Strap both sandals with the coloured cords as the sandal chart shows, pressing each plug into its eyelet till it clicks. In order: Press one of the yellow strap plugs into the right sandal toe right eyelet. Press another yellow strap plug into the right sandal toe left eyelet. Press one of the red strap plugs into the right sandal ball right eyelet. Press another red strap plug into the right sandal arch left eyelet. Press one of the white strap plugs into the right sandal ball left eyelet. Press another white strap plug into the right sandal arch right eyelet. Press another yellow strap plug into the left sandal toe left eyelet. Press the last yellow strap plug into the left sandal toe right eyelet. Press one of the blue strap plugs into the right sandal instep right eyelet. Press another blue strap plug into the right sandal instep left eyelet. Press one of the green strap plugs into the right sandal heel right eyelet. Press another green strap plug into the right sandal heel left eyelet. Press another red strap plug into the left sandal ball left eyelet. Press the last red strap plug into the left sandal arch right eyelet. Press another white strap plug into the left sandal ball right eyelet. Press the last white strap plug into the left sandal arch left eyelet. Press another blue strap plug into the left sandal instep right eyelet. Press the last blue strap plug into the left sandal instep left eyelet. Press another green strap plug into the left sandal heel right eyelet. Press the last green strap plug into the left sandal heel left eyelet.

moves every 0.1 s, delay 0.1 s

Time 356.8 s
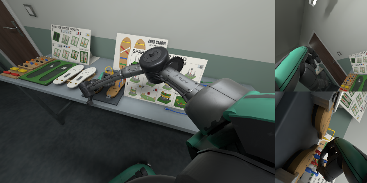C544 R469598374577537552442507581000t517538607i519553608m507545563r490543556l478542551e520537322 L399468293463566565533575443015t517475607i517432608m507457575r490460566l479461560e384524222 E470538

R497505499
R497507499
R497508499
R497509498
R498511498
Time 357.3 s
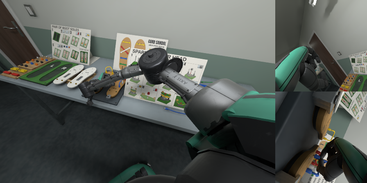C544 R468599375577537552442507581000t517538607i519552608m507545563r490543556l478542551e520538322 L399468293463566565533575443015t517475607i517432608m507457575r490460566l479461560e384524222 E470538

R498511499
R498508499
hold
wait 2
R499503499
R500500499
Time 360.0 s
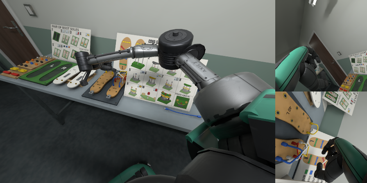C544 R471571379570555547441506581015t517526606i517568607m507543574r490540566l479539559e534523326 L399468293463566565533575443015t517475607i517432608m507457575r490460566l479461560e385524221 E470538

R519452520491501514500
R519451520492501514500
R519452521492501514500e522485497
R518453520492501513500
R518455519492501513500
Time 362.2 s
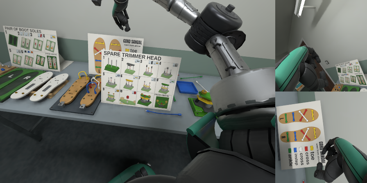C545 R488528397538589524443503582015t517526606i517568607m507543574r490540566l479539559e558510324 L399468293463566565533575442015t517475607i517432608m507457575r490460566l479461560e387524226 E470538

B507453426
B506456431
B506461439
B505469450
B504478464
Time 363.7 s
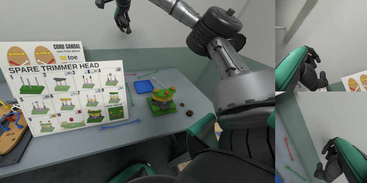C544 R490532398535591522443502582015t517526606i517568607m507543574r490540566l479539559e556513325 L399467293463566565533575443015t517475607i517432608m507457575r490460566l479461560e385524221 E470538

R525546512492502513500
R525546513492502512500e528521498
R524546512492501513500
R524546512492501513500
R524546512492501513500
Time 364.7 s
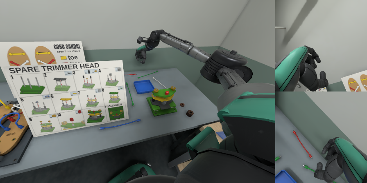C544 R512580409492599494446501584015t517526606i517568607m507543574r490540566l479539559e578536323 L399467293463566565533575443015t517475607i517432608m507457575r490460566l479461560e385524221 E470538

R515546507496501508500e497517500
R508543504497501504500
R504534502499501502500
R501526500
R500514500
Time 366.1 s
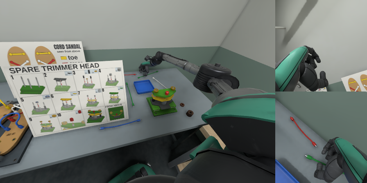C544 R519606412479597487447500585015t517526606i517568607m507543574r490540566l479539559e575547322 L399468293463566565533575443015t517475607i517432608m507457575r490460566l479461560e385524221 E470538

hold
R496505497500501500500t501505500i501495500
R492511494500502500500
R491515493500502500500t500504500
R492514494500502500500t500502499i500498499m500500499r500500499
R494509496t500498500i500499500m499500500r500500501
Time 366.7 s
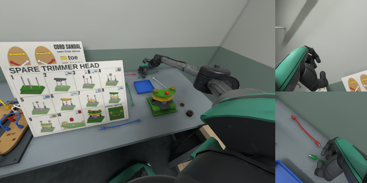C544 R516610410479597488450500586008t518531606i518564607m507543574r490540566l479539559e576548322 L399468293463566565533575443015t517475607i517432608m507457575r490460566l479461560e385524221 E470538

R497503498500501500500t500498499i500498499r499500500
Rt500503498i501494498m500500498r500500498l500501498
Rt500501500i500499500m500500501r500500499l500501500
Rt500504499i500498499m500500499r500500499l500500499
R501500500t500499502i499503502m500500501r500500501l500500501
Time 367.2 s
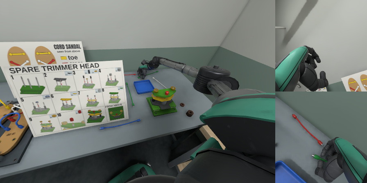C544 R515612410479597488451500587005t518532605i518560606m506543573r490540565l479539559e576549322 L399468293463566565533575443015t517475607i517432608m507457575r490460566l479461560e385524221 E470538

R501502500t500499501m500500501r500500501
R500503500
R500503500
R500502500
R500502500
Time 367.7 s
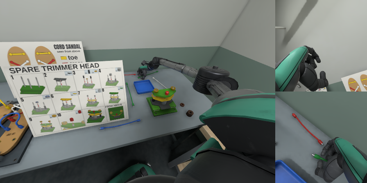C544 R515613410479597488451500587007t518531606i518562608m506543574r490540566l478539559e576549322 L399468293463566565533575443015t517475607i517432608m507457575r490460566l479461560e385524221 E470538

R500503500
R500503500
R500500500
Ri500501500
hold
hold
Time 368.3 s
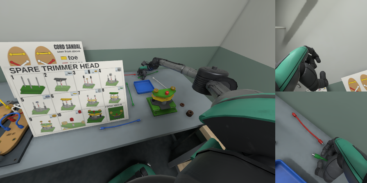C544 R515614410479597488451500587007t518531606i518562608m506543574r490540566l478539559e575550322 L399468293463566565533575443015t517475607i517432608m507457575r490460566l479461560e385524221 E470538

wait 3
R500500499t500505500i501495500
hold
hold
Ri500495500
Ri500495500
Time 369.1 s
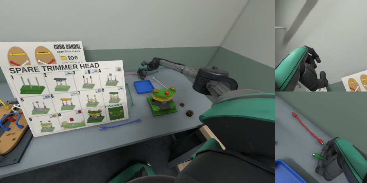C544 R515614410479597488451500587000t518536606i519558608m506543574r490540566l478539559e576550322 L399468293463566565533575443015t517475607i517432608m507457575r490460566l479461560e385524221 E470538

Rt500501500i500495500
Rt500502500i501495500
R501500500t500503500i501495499
Rt500499500i501495499
Rt500504498i501495497m500500499
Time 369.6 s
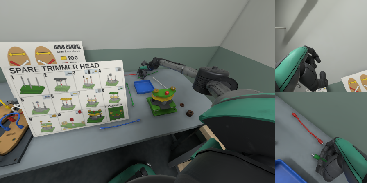C544 R515614410479597488451500587000t518536607i519553609m506543574r490540566l478539559e576550322 L399468293463566565533575443015t517475607i517432608m507457575r490460566l479461560e385524221 E470538

Rt501512493i502489492m500500497r500500497l501500498
R500500500t501519488i503484487
R500498500t501514492i502487491m500500497r500500497l501500497
R500495500t500509495i501492495m500500497r500500497
R501492498t500508496i501492496m500500497l501500498
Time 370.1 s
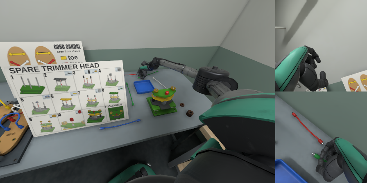C544 R515614410479597488451500587000t518537606i520552607m506543571r490540563l479539557e576550322 L399468293463566565533575443015t517475607i517432608m507457575r490460566l479461560e385524221 E470538

R502490496m500500497r500500497l500500498
R502492495m500500497r500500497l500500498
Rm500500497l500500498
Rm500500497r500501497l500501498
Rt499510495m500500497l500501498
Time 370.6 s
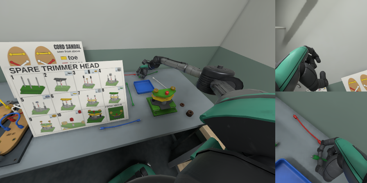C544 R516610408479597488451500587000t520536606i525551608m506543566r490540558l479540553e579548321 L399467293463566565533575443015t517475607i517432608m507457575r490460566l479461560e385524221 E470538

hold
R500499500
R501496500m500501499r500501499l500501499
R503485502
R507472504
R509459506m500501499r499502499
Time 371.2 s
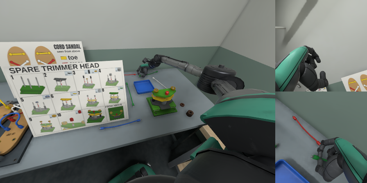C544 R516607409479597488451500587000t520537606i525551608m506544563r490542556l478541551e579547321 L399468293463566565533575443015t517475607i517432608m507457575r490460566l479461560e385524221 E470538

R511452506
R512448507
R512448506
R512448506e499480502
R511448504500499500500
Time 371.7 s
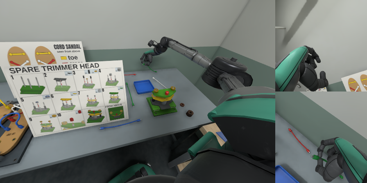C544 R522582412479597488451500587000t519537606i525551608m506545562r490543556l478542551e581540321 L399468293463566565533575443015t517475607i517432608m507457575r490460566l479461560e385524221 E470538

R506448495502498499500
R499451485504497498500
R493454474506495497500
R489458467506494497500t500511494i496492494
R487460464507494496500t500513493i496490493
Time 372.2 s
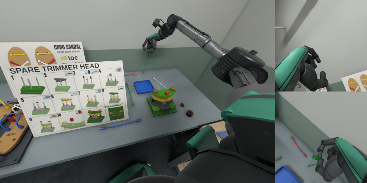C544 R523557406482598494446496584000t519537606i525551608m506545562r490543556l478542551e585532319 L399468293463566565533575443015t517475607i517432608m507457575r490460566l479461560e385524221 E470538

R486461464507494496500t500515492i498488491
R486462463507494497500t502516490i503485489
R486462463507493497500t502518489i503483488e510489493
R486461463507493496500t503519488i504483487
R486461463507493496500
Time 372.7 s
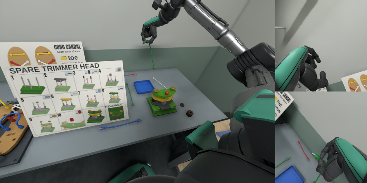C544 R516537387489599506437488577000t517538606i519552608m506545562r490543556l478542551e593528314 L399468293463566565533575443015t517475607i517432608m507457575r490460566l479461560e385524221 E470538

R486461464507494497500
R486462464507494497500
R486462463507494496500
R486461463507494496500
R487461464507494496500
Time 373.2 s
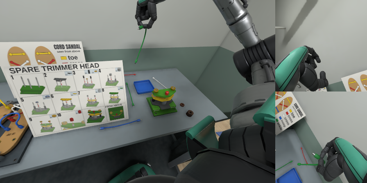C544 R508515367495598520428483567000t517538606i519552608m506545562r490543556l478542551e592521314 L399468293463566565533575443015t517475607i517432608m507457575r490460566l479461560e385524221 E470538

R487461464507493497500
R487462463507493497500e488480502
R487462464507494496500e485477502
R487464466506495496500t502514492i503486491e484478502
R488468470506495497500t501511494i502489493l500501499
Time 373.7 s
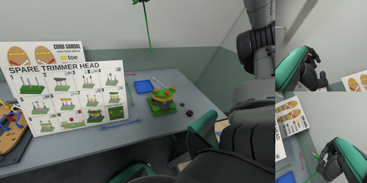C544 R503497351498595531420480557000t517538606i519552608m506545562r490543556l478542551e587513315 L399467293463566565533575443015t517475607i517432608m507457575r490460566l479461560e385524221 E470538

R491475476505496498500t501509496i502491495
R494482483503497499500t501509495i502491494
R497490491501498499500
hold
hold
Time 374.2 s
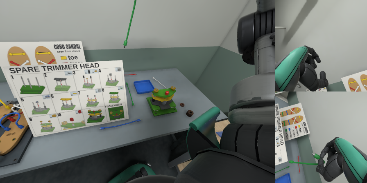C544 R499487342499593537417479551000t517537607i519552609m506545562r490543555l478543550e581506316 L399467293463566565533575443015t517475607i517432608m507457575r490460566l479461560e385524221 E470538

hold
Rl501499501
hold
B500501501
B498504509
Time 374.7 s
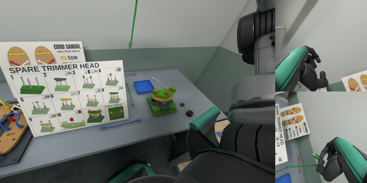C544 R499487342499593537417479551000t518537607i519552609m506545562r490543556l478542551e580506316 L399467293463566565533575443015t517475607i517432608m507457575r490460566l479461560e385524221 E470538

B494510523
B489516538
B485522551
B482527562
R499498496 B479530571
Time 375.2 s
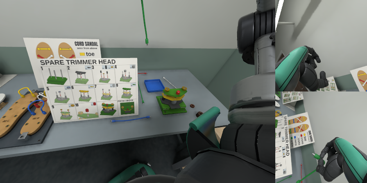C545 R499487342499593536417479551000t518537607i519552609m506545562r490543556l478542551e580506315 L399467293463566565533575443015t517475607i517432608m507457575r490460566l479461560e385524221 E470538

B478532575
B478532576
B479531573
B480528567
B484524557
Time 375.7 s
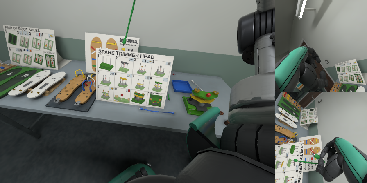C544 R499487342499593537417479551000t518537606i519552609m506545562r490543556l478542551e584506316 L399468293463566565533575443015t517475607i517432608m507457575r490460566l479461560e386524226 E470538

B488519544
B492513530
R503501504500500501500 B496506514
hold
R503501503
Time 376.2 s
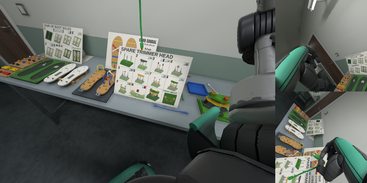C544 R499487342499593537417479551000t518537606i519552609m506545562r490543556l478542551e581506316 L399468293463566566533575443015t517475607i517432608m507457575r490460566l479461560e385524222 E470538

hold
hold
hold
hold
hold
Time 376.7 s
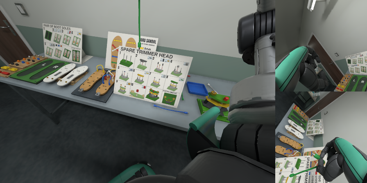C544 R499487342499593537417479551000t518537606i519552609m506545562r490543556l478542551e581506316 L399468293463566565533575443015t517475607i517432608m507457575r490460566l479461560e385524222 E470538

hold
R490508503502499499500
R478518506504497498500
R466528510506495497500
R460532512507494497500
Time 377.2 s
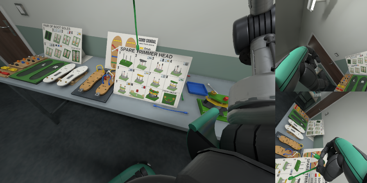C544 R493492344499592540415478548000t518537606i519552609m506545562r490543556l478542551e579507317 L399467293463566565533575443015t517475607i517432608m507457575r490460566l479461560e385524222 E470538

R456535513508494497500t501510494i502490493
R456536513508494497500t502512493i503488492
R457536512508493496500t502514492i503486490e480508509
R457536512509493496500t502516491i503485489e479507508
R457535513509494497500t502517490i504484488e478509508
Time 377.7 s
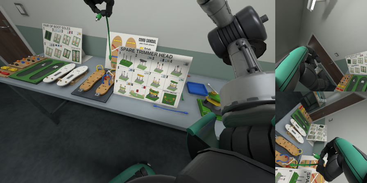C544 R471510351501585552409479535000t518538606i519552608m506545562r490543556l478542551e570512322 L399467293463566565533575443015t517475607i517432608m507457575r490460566l479461560e385524221 E470538

R456536513508494497500t502519488i504482486e473510508
R456536513508493497500e472510507
R457536513509493497500
R457535513509493497500
R457536513508494497500
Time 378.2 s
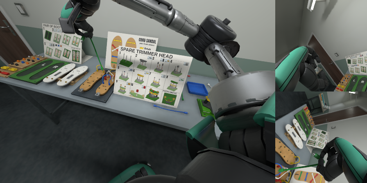C544 R446530359499576565404482520000t518538606i519552608m506545562r490543556l478542551e552518326 L399468293463566565533575443015t517475607i517432608m507457575r490460566l479461560e385524221 E470538

R457536513508494497500
R457536514509493497500
R457536514509493497500e466512497
R459536513509494497500
R466539510508494498500
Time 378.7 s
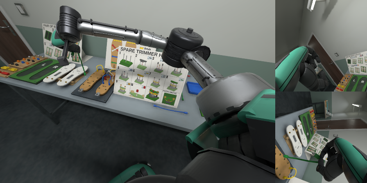C544 R426547366497567574401486508000t518538606i519552608m506545562r490543556l478542551e538523326 L399468293463566565533575443015t517475607i517432608m507457575r490460566l479461560e385524221 E470538

R477545507507494498500
R501546502505496499500
R524544498
R540541497501500500500t502517490i503484488e539517509
R545538499t503517489i504483487e542515507
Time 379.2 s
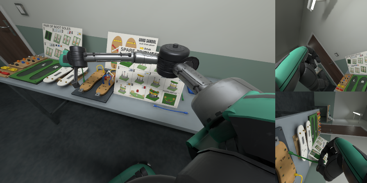C544 R424569367493561579401489501000t518538606i519552608m506545562r490543556l478542551e535534326 L399468293463566565533575443015t517475607i517432608m507457575r490460566l479461560e385524221 E470538

R546536501t503518488i504482486e543515504
R545535502e542515500
R542534502
R537531501t502517490i504484488
R530526501t502512493i503487491l500501499
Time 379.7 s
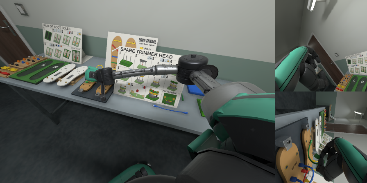C544 R447588367493561579401489501000t518538606i519552608m506545562r490543556l478542551e556542327 L399468293463566565533575443015t517475607i517432608m507457575r490460566l479461560e385524221 E470538

R522519501t501509495i502491494
R512510501
Rt501509495
R500500500i502490494
Rl501499501
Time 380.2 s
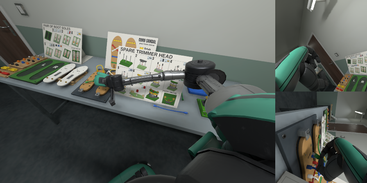C544 R454594368494561579401489501000t518538606i519552609m506545562r490543555l478543550e564546326 L399468293463566565533575443015t517475607i517432608m507457575r490460566l479461560e385524221 E470538

hold
hold
hold
R499500500
hold
hold
